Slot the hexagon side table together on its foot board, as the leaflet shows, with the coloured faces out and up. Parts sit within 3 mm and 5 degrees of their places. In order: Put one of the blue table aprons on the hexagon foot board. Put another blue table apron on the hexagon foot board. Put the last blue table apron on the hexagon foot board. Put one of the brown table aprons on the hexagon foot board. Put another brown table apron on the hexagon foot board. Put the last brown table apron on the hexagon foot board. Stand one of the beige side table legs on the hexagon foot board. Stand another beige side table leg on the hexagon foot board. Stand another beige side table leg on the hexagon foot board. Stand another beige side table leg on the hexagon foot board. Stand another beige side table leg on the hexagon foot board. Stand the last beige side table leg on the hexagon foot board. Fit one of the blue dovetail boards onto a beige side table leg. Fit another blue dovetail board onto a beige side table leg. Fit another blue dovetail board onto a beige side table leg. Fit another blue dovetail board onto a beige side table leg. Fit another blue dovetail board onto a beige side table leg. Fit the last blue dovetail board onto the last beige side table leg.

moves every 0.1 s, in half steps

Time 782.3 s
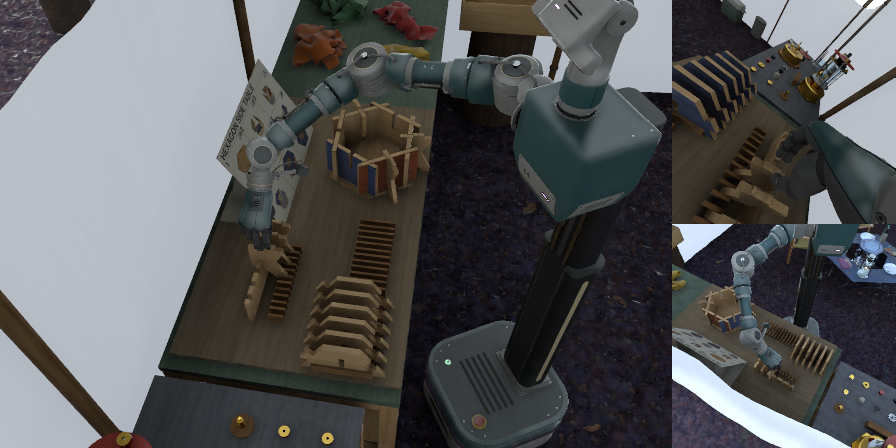C552 R446804479500600500484500401021t515529625i523565626m506565626r490540566l479539560e513725541

R503512497
R505524497
R505532497502500501500e498514484
R505536497e497516480
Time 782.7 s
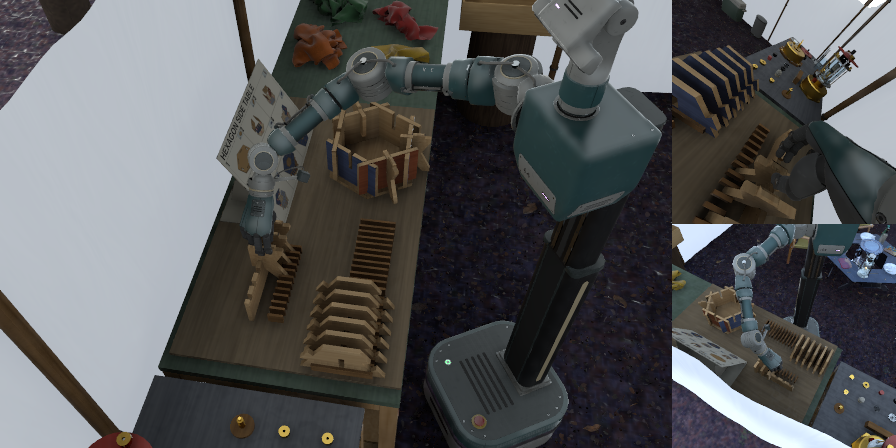C552 R447809479500600501484501401021t515529625i523565626m506565626r490540566l479539560e513727539

R504530499t500504500i500497500m500496500
R504520499t500506500i500494500m500494500
R504510499t500506500m500494500
Rt500506500i500494500m500494500
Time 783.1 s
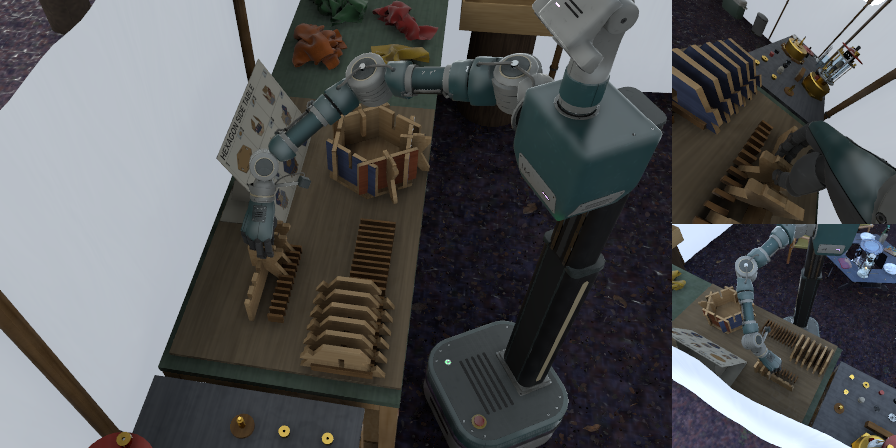C552 R447813479500600501484501401010t515534625i523560626m506559626r490540566l479539560e513729537

Rt500506500i500494500m500494500
Rt500503499i500498499m500498499
Rt501509496i499497498m500497497r500500499l500500499
Rt502516494i499495497m499494496r500500497l500500497
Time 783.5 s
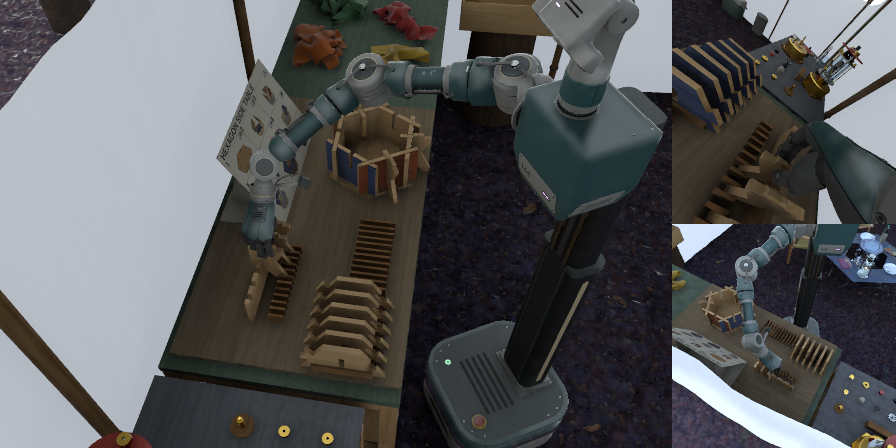C552 R447813479500600501484501401008t515535624i523558625m507558625r490540565l479539559e513729537

Rt502518493i499492497m499492496l501500497
Rt502516494r500500497
R504490499r500500497l501501498
R504480499l500500498
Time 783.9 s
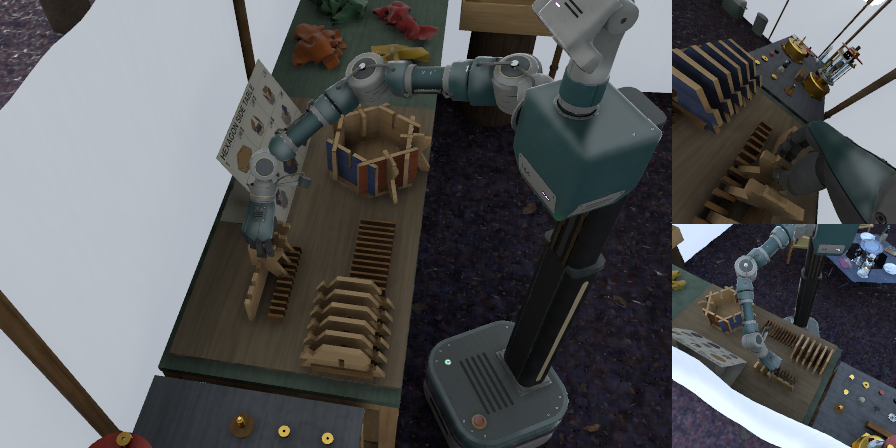C552 R447812479500600501484501401007t515536624i524558625m506558625r490540561l479540556e513729537

R504464499r500500497l500500498
R504446499l500500498
R504420499r500501497l500501498
R502396499e502446524
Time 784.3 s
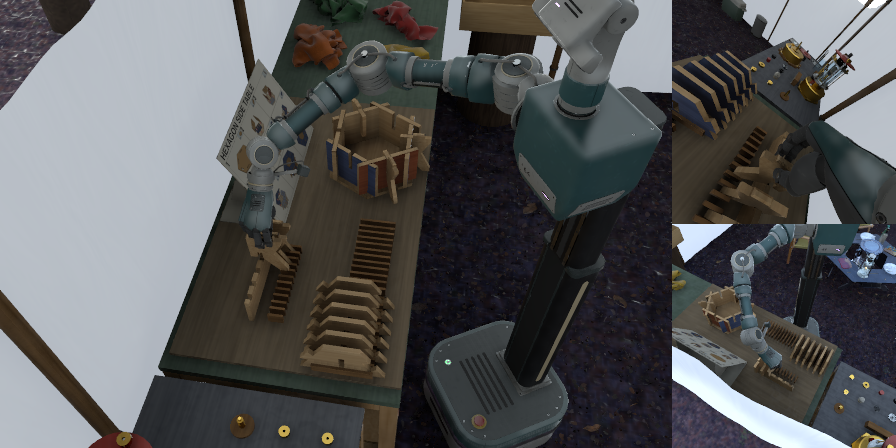C552 R447800479500600501484501401007t515536624i524558625m506558625r490541558l479540553e513724541

R504376499r500501498l500501498e502436524
R507368504e510436528
R522378529500508500500e526444551
R541402559500522500500t501515495r500501499l500501499
